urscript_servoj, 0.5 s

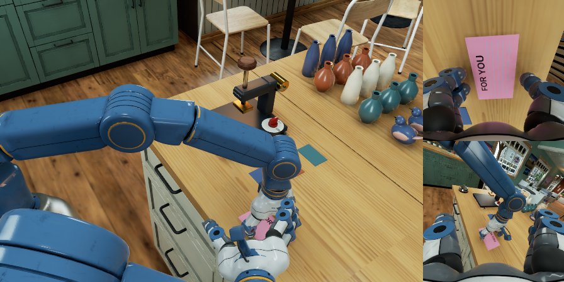R joints 51 13 9 126 69 73 -78, 401 -247 263, 56 82 -14, 81 -50 32, 115, tips 0 -72 116, 15 70 117, -15 70 117. L joints -37 81 -19 46 2 64 31, 552 -152 33, -1 0 -100, -100 0 1, 79, tips 0 51 116, 15 -50 118, -15 -50 118. Torso joints 270. Camera 132 -525 804, 41 61 -68, 84 -54 2
servoj([0.8872, 0.2339, 0.1638, 2.2077, 1.2124, 1.2675, -1.3694]) # right
rq_move(0) # right
set_thumb([0.000, -0.072, 0.116]) # right
set_index([0.015, 0.070, 0.117]) # right
set_middle([-0.015, 0.070, 0.117]) # right
servoj([-0.6432, 1.4181, -0.3263, 0.8101, 0.0403, 1.1211, 0.5374]) # left
rq_move(80) # left
set_thumb([0.000, 0.051, 0.116]) # left
set_index([0.015, -0.050, 0.118]) # left
set_middle([-0.015, -0.050, 0.118]) # left
set_torso([0.270])

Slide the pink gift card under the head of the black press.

servoj([-0.6364, 1.4371, -0.3250, 0.8009, 0.0402, 1.1088, 0.5371]) # left
set_index([0.015, -0.050, 0.117]) # left
set_middle([-0.015, -0.050, 0.117]) # left
